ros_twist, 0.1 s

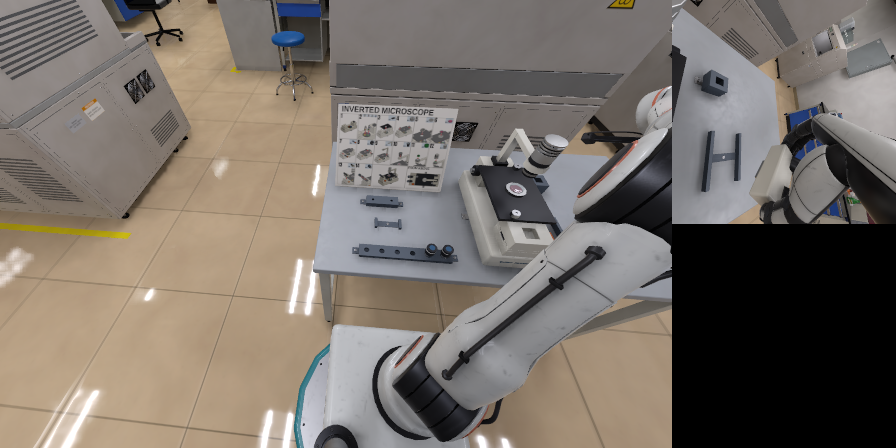R 507 -576 974, -34 -35 -87, 71 -70 1, 94, tips 22 8 177, 33 123 178, 9 123 178, -14 60 79, -31 59 72. Base. Camera 15 160 1435, 59 5 -80, 9 -100 0

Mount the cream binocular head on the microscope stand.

twist: {linear: {x: -0.062, y: 0.267, z: 0.072}, angular: {x: 0.03, y: 0.01, z: -1.14}}
gripper: {position: 0.079}
thumb: {thumb_x: 0.000, thumb_y: 0.000, thumb_z: 0.000}
index: {index_x: 0.000, index_y: 0.000, index_z: 0.000}
middle: {middle_x: 0.000, middle_y: 0.000, middle_z: 0.000}
ring: {ring_x: 0.000, ring_y: 0.000, ring_z: 0.000}
little: {little_x: 0.000, little_y: 0.000, little_z: 0.000}
cmd_vel: {linear: {x: 0.000, y: 0.000}, angular: {z: 0.00}}
